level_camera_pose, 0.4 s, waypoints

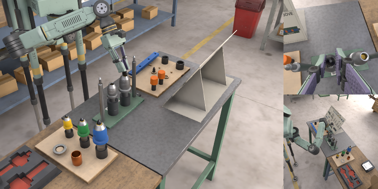R -63 629 1067, 37 84 -39, -72 0 -70, 18. Base. Camera 1633, 1 59 81, 100 -2 0
R484657517537584461428500430018 B500500500

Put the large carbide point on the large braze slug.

R484659517537584461428500430000
